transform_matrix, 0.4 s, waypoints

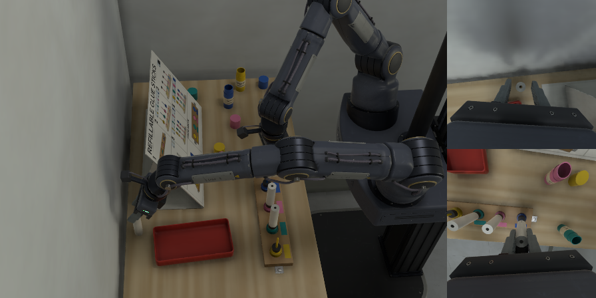R 410 42 141, 0 0 -100, 17 -99 0, 22. L 800 166 111, 49 -10 -87, -20 -98 0, 42. Base. Camera 636 1059 1430, -6 -64 -77, -100 7 1
right matrix: 0.985 0.170 -0.001 0.410 0.170 -0.985 0.000 0.042 -0.001 -0.001 -1.000 0.141; gripper: 0.022
left matrix: 0.850 -0.196 0.489 0.800 -0.171 -0.981 -0.097 0.166 0.499 -0.001 -0.867 0.111; gripper: 0.042
base: 0.000 0.000 0.000

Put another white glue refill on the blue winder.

right matrix: 0.985 0.170 -0.001 0.410 0.170 -0.985 0.000 0.042 -0.001 -0.001 -1.000 0.105; gripper: 0.000
left matrix: 0.850 -0.196 0.489 0.799 -0.171 -0.981 -0.097 0.167 0.498 -0.001 -0.867 0.061
base: 0.000 0.000 0.001
